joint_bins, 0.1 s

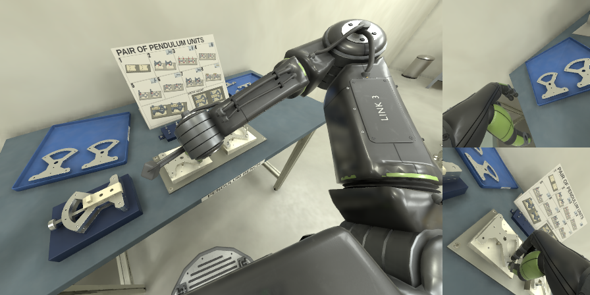R joints 116 24 -104 130 66 -85 89, 394 -50 54, 10 -22 -97, 96 28 4, 0, tips 15 35 125, 16 52 126, 6 43 68, -10 41 60, -22 40 55. L joints 109 86 -75 104 80 -91 30, 420 481 181, 1 0 -100, -96 -26 0, 80, tips 15 1 124, 24 -95 125, 7 -94 125, -10 -40 66, -22 -39 60. Torso joints 291. Base. Camera 96 -24 409, 64 -22 -74, -33 -94 0

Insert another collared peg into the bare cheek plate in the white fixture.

127 128 128 128 127 128 128 1 128 128 128 128 128 128 128 128 128 128 128 128 128 128 128 128 128 128 128 128 128 128 214 128 128 128 128 128 128 128 128 128 128 128 128 128 128 128 128 128 128 128
